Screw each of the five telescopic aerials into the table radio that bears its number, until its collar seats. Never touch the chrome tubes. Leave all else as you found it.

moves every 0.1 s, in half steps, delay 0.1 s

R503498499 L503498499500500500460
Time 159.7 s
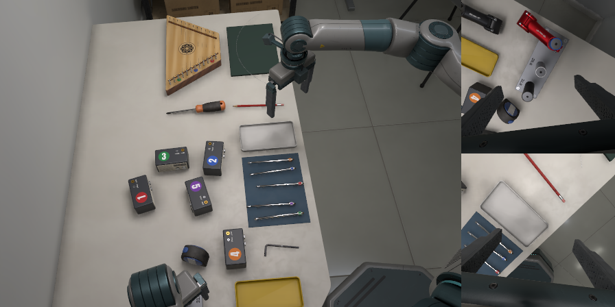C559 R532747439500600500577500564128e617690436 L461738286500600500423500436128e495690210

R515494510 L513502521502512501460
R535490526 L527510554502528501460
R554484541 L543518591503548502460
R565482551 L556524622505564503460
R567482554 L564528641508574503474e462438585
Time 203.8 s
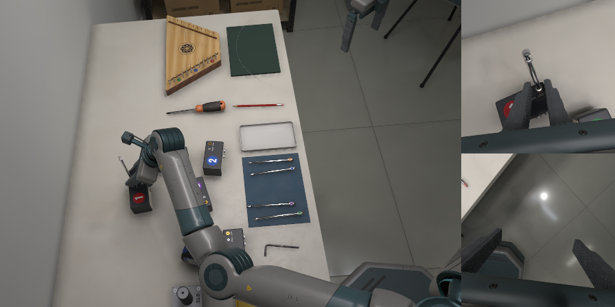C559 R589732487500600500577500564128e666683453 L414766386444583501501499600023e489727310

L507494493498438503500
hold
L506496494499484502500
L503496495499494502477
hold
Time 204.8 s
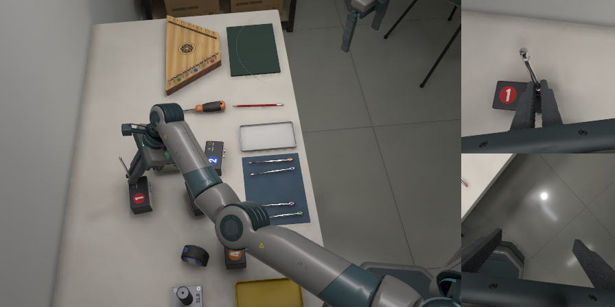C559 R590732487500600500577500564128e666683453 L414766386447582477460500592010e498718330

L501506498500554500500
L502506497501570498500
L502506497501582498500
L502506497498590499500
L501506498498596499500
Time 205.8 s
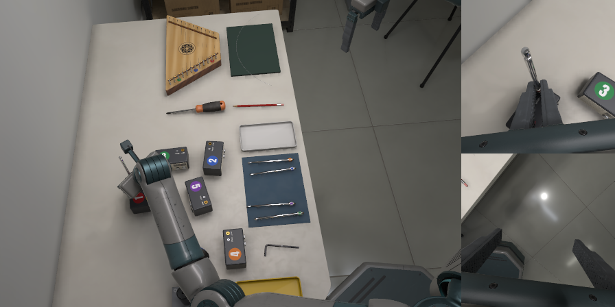C559 R590732486500600500577500564128e666683453 L414766387459582541570499571010e483730287

hold
hold
hold
L502506497498502499500
hold
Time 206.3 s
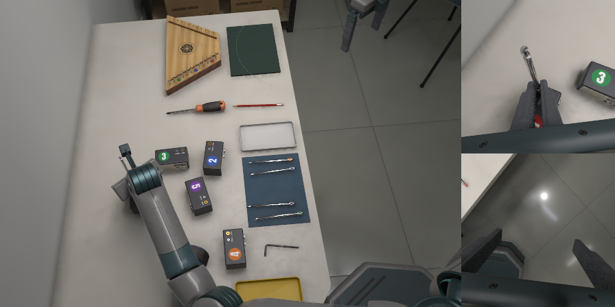C559 R589732487500600500577500564128e666683453 L414766387462581545576500564010e483730285

hold
hold
L502506497498500499513
hold
hold
hold
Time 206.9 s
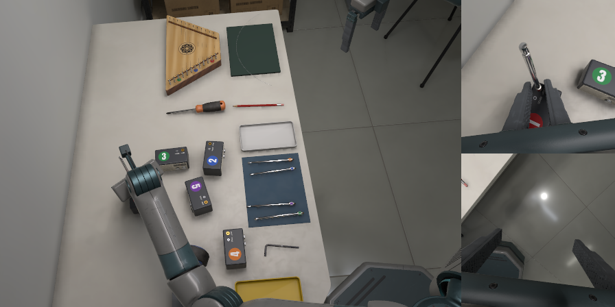C559 R589732487500600500577500564128e666683453 L414767387463582545577500564023e483730285

L502496497498492499500
L502494497498460499500
L501490498498426499500e516508559
L503490499500398500500
L501490498501384503500
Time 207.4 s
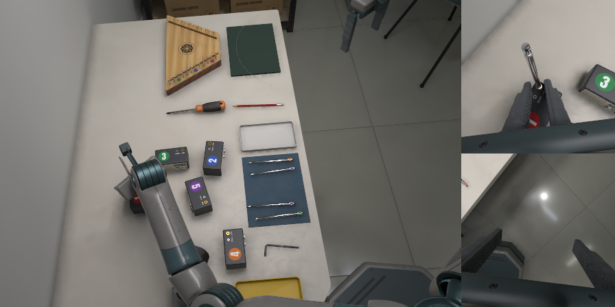C559 R589732486500600500577500564128e666683453 L414767386457582537565500576023e483730288

L501492496501378503500
L502494494499378502500
L504494493499392502500
L506494494498410503500
L506494494498430503500
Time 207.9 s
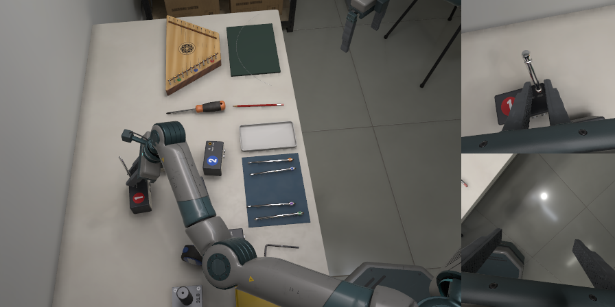C559 R589732487500600500577500564128e666683453 L414766386444583495489499599023e491726315

L506494494498454503500
L504496493499474502500
L504498493
L503498495500498500477
L503498495500500500500
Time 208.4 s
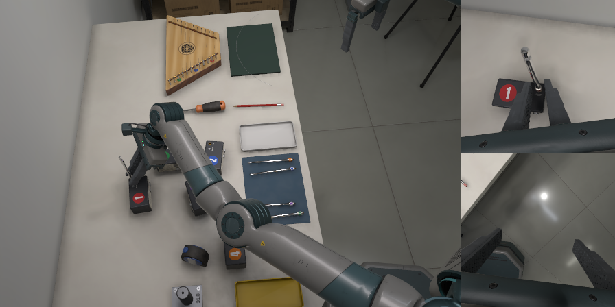C559 R590732487500600500577500564128e666683453 L414766386448582476458500591023e498717332

hold
hold
L502498497500502500500
L501502496500518500500
L501506498500538500500
L501506496500558500500
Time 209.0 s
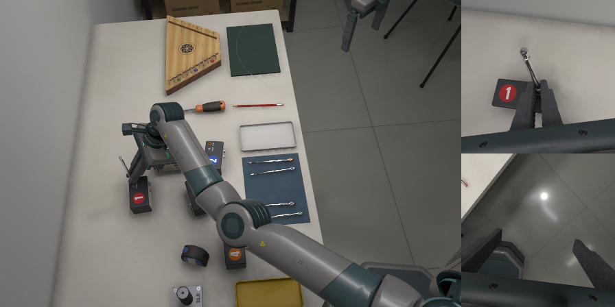C559 R590732487500600500577500564128e666683453 L414766386447582478462500593010e496720327

L502506497500572500500
L501506498500584500500
L501508498498592499500
L501508498498598499500
L503508499498602499500
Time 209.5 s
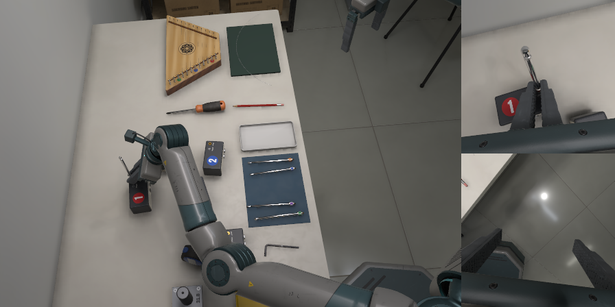C559 R590732487500600500577500564128e666683453 L414766386442582506509499600010e489730307

L503508499498602499500
L504506498497596501500
L504506498497568501500
L504506498497538501500
hold
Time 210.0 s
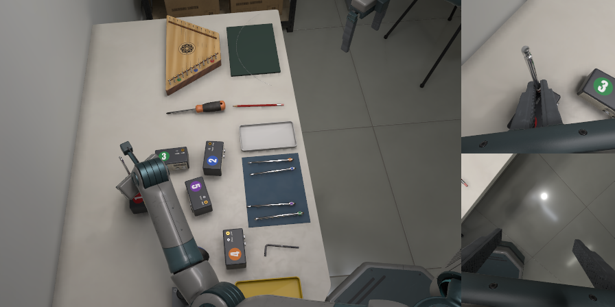C559 R590732486500600500577500564128e666683453 L415766387460581542571499570010e483730286

hold
hold
hold
L502506497498500499513
hold
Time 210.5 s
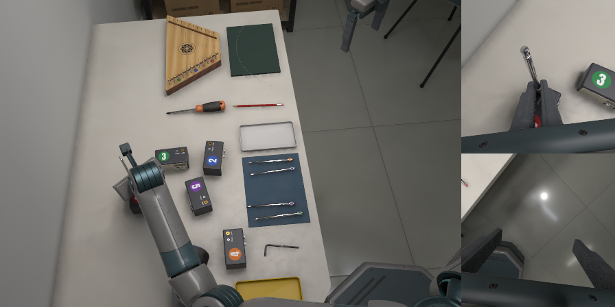C559 R590732487500600500577500564128e666683453 L415766387461581543574500567012e483730286

hold
hold
L503494499500480500500e508510527
L501492498500442500500
L503492499500406500500
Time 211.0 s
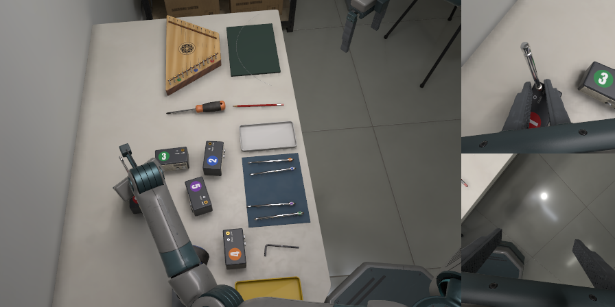C559 R589732486500600500577500564128e666683453 L414767386460582542572500569023e483731286

L501492496500378500500
L501492496499368502500
L502490494499378502500
L504492493498396503500
L504492493498412503500
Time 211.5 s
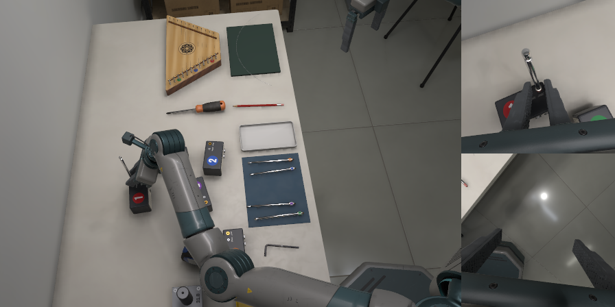C559 R589732487500600500577500564128e666683453 L414766386444583499498499600023e491727315

L506494494498438503500
L506494494499464502500
hold
L502496494499494502477
hold
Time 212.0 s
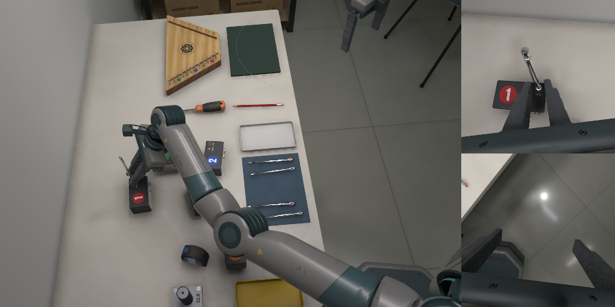C559 R590732487500600500577500564128e666683453 L415766386447582480464500593023e497720328

hold
L502498497
L502498497500502500500
L501502498500520500500
L501506498500544500500
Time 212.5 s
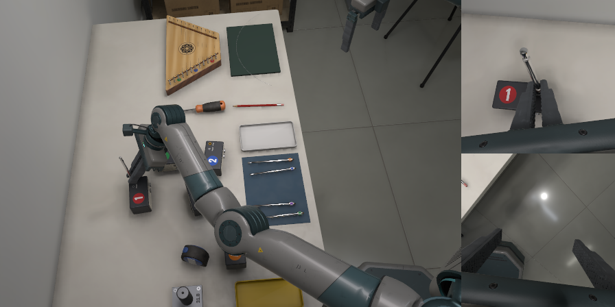C559 R590732487500600500577500564128e666683453 L414766386447582479464500593010e497720328

L501508498501570498500
L501508498501590498500
L503508499501604498500
L503508499498612499500
L504508501497614501500
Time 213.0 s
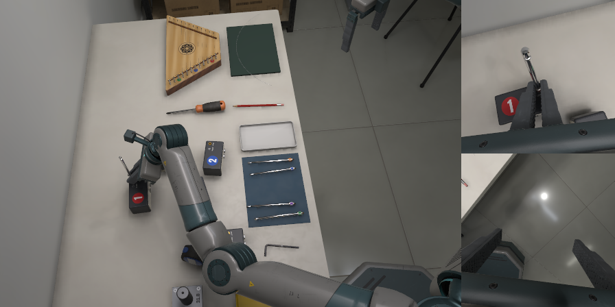C559 R590732487500600500577500564128e666683453 L414766386443582507511499599010e489730307

L506508499497614501500
L506506499497588501500
L504506498497554501500
hold
hold
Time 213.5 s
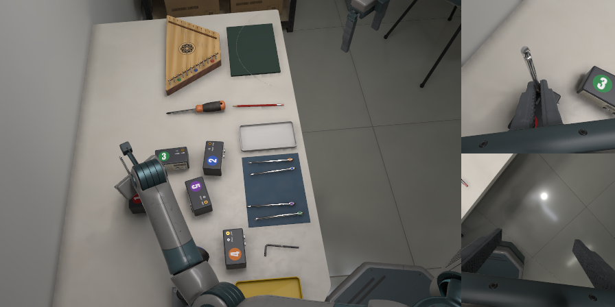C559 R589732486500600500577500564128e666683453 L415766387460581542572499570010e484731287

L504506498498502499500
hold
L504506498498500499513
hold
hold
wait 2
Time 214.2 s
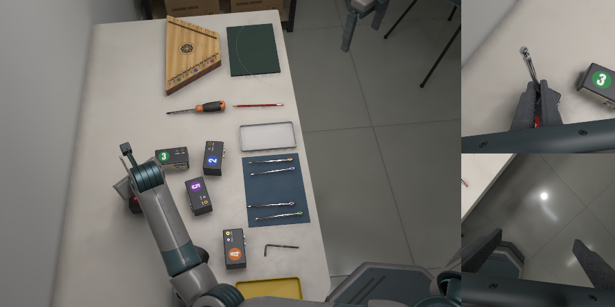C559 R589732487500600500577500564128e666683453 L415766387461581543574500567010e484731287

hold
L501498498500488500500
L501494498500456500500
L502490497500420500500
L499490497500390500500
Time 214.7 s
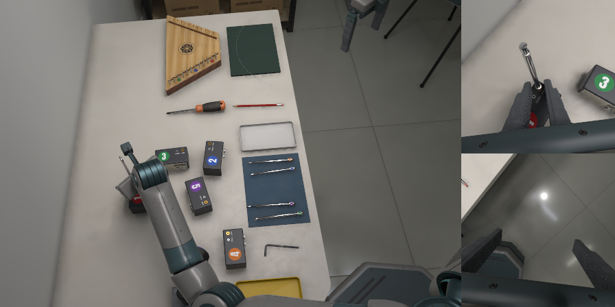C559 R589732486500600500577500564128e666683453 L415767386454582534560500580023e484731290

L501490496500370500500
L501492496501374503500
L503492495498390503500
L504492493498408503500
L506492494499426502500
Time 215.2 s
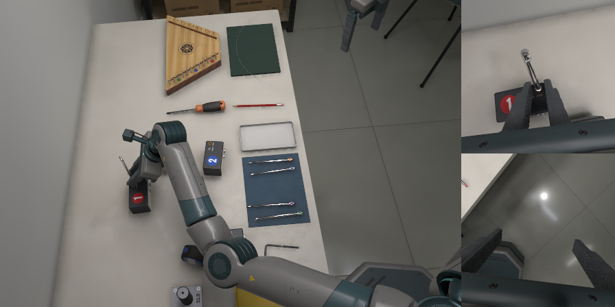C559 R589732487500600500577500564128e666683453 L414766386444583494490500599023e490728313

L506494494499452502500
L506496494
hold
L502498494499498502477
hold
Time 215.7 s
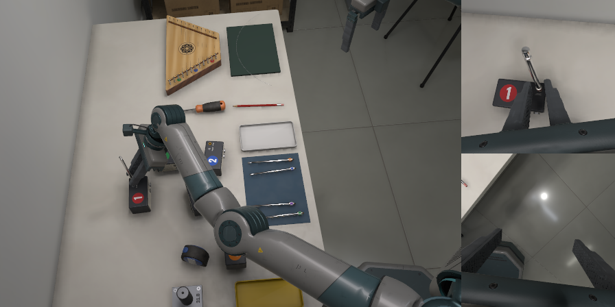C559 R590732487500600500577500564128e666683453 L415766386447582479464500593017e497720328

L502498497
hold
L501500498500508500500
L501504498501532498500
L501506498501558498500
L501506498501580498500
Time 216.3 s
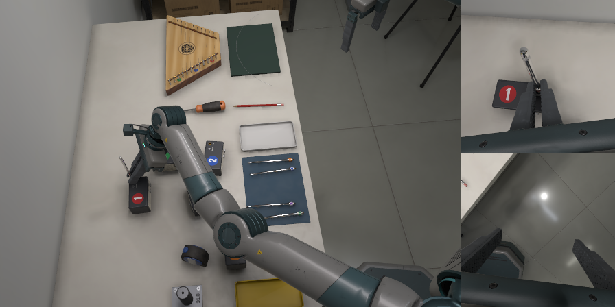C559 R590732487500600500577500564128e666683453 L415766386445582484472500596010e494724321

L501506498500596500500
L503508499500608500500
L503508499500614500500
L504508501498616499500
L504506501497604501500
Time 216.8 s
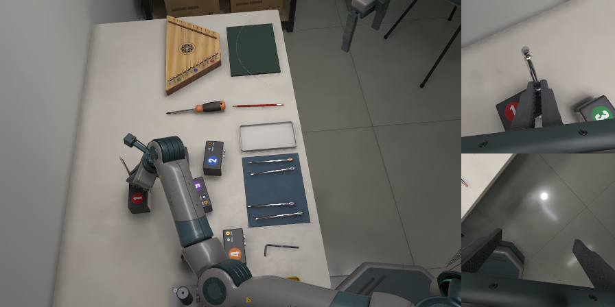C559 R590732486500600500577500564128e666683453 L415766387446582521534499594010e486732298

L504506498497572501500
L504506498
hold
hold
hold
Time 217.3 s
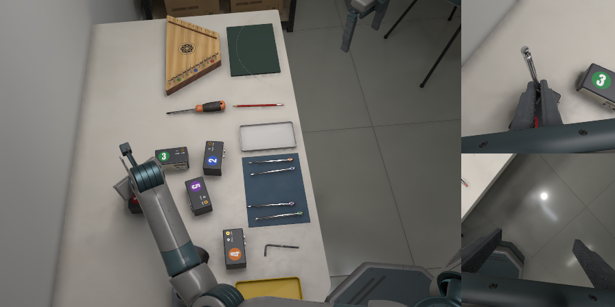C559 R590732487500600500577500564128e666683453 L415766387461582543573500568010e483731286

L504506498498500499513
hold
hold
L501494498500474500500e507508526
L501492498500438500500
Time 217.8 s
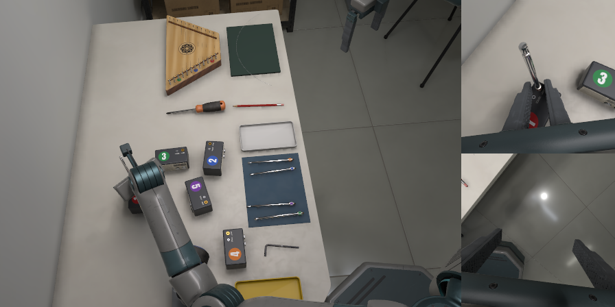C559 R589732487500600500577500564128e666683453 L415767387461582542574500568023e484731286

L501490498500404500500
L499490497499378502500
L501490496499368502500
L503490495498380503500
L503492495498398503500
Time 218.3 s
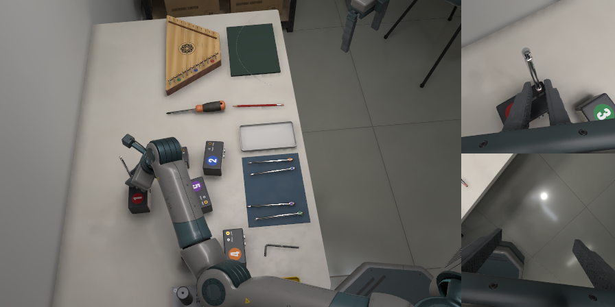C559 R589732487500600500577500564128e666683453 L414767386445583507511499599023e490729310

L504492493498414503500
L504494493498440503500
L506494494499466502500
hold
L503496495501496503477
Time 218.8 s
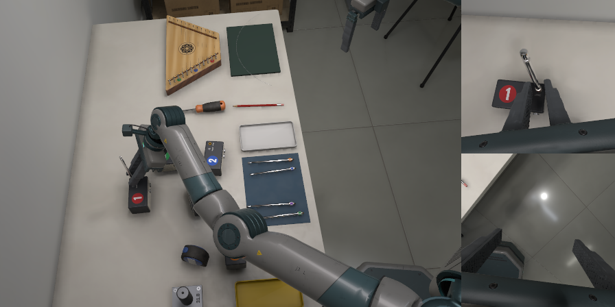C559 R590732487500600500577500564128e666683453 L415766386447582480465500594023e497720328

hold
hold
hold
hold
L499502497500518500500
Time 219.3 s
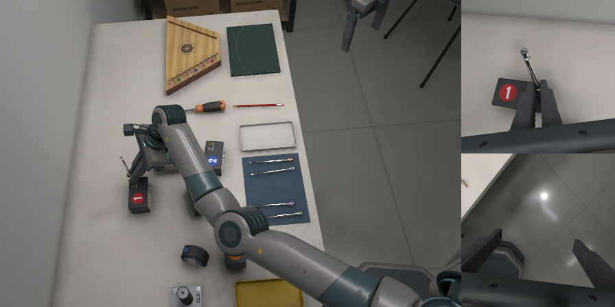C559 R590732487500600500577500564128e666683453 L415766386446582479464500593009e497721328

L499506497500544500500
L501508498501570498500
L501508498501590498500
L501508498498602499500
L503508499498612499500
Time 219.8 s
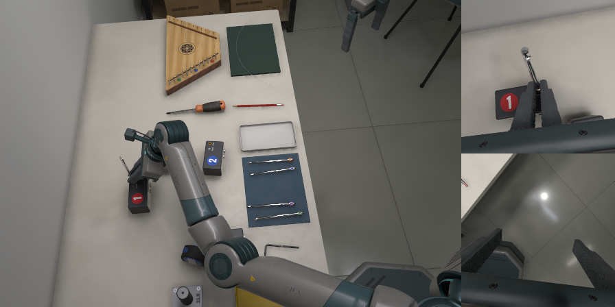C559 R590732487500600500577500564128e666683453 L415766386443582506510499599009e489730307

L503508499498616499500
L504508501498616499500
L503508499499590502500
L503508499499554502500
hold
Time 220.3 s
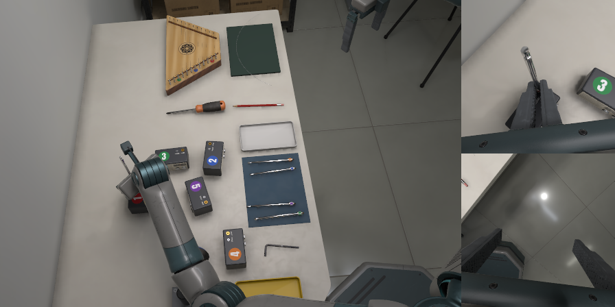C559 R590732486500600500577500564128e665683453 L415766387460581542572500570009e484731287

hold
hold
hold
L503508499498500499513
hold
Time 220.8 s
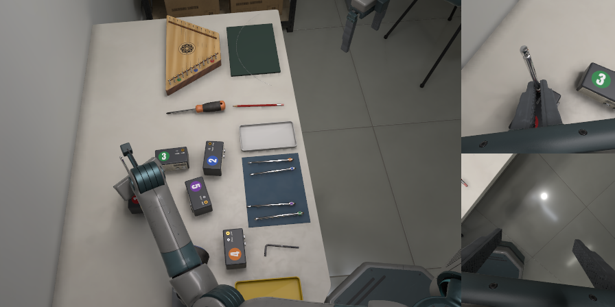C559 R590732487500600500577500564128e665683453 L415766387461581543574500567010e483731286

L503502499
hold
L502494497500490500500
L499494497499456497500
L499492497499422497500
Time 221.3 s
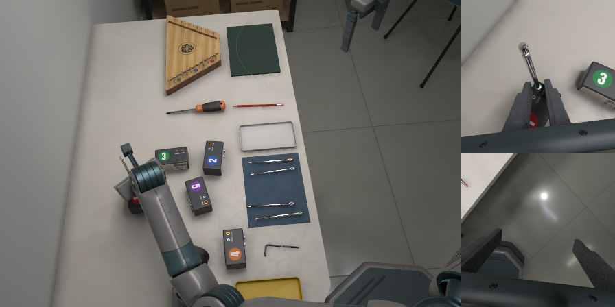C559 R590732486500600500577500564128e666683453 L415767386459582540569500572022e484731287

L501490498500392500500
L502490497499372502500
L502490497499374504500
L503492495499388504500
L504492493498406503500
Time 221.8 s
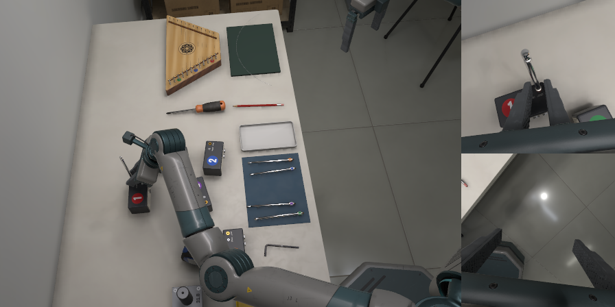C559 R589732487500600500577500564128e666683453 L414766386444583499497499600022e490728312

L504494493499424502500
L506494494499450502500
hold
hold
L502496497499498502478
